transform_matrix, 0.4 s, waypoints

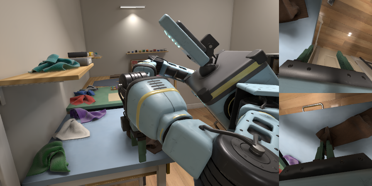R 485 14 829, 12 -25 -96, -40 87 -27, 8. L 457 291 863, 0 0 -100, -38 93 0, 77. Base. Camera 394 734 1162, 11 -96 -25, -99 -10 -5
right matrix: -0.907 -0.404 0.118 0.485 -0.420 0.873 -0.248 0.014 -0.003 -0.274 -0.962 0.829; gripper: 0.008
left matrix: -0.926 -0.377 -0.003 0.457 -0.377 0.926 -0.004 0.291 0.004 -0.002 -1.000 0.863; gripper: 0.077
base: 0.000 0.000 0.000

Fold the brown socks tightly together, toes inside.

right matrix: -0.830 -0.519 0.204 0.478 -0.558 0.773 -0.302 0.033 -0.001 -0.365 -0.931 0.819; gripper: 0.005
left matrix: -0.926 -0.377 -0.003 0.457 -0.377 0.926 -0.004 0.291 0.004 -0.003 -1.000 0.863
